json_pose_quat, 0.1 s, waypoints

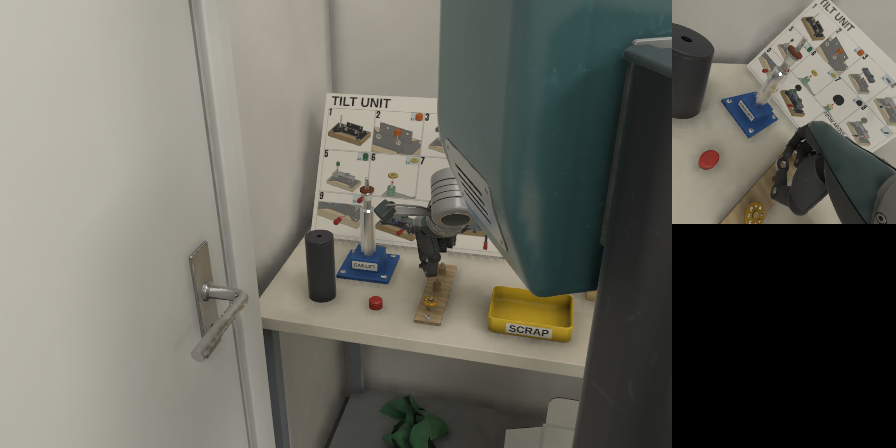R 561 -10 54, 6 0 -100, 99 -8 6, 8, tips 18 30 107, 18 62 108, 7 44 67, -10 41 60, -21 40 55. Base. Camera -420 279 666, 88 -12 -46, -16 -99 -4
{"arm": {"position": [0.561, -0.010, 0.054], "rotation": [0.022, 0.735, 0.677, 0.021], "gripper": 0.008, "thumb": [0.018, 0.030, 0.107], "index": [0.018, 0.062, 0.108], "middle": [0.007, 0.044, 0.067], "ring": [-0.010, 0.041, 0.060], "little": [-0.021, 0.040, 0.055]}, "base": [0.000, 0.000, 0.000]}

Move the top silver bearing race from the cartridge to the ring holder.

{"arm": {"position": [0.552, -0.034, 0.049], "rotation": [0.020, 0.708, 0.705, 0.023], "gripper": 0.000, "thumb": [0.017, 0.030, 0.106], "index": [0.019, 0.058, 0.106], "middle": [0.006, 0.044, 0.067], "little": [-0.020, 0.039, 0.056]}}
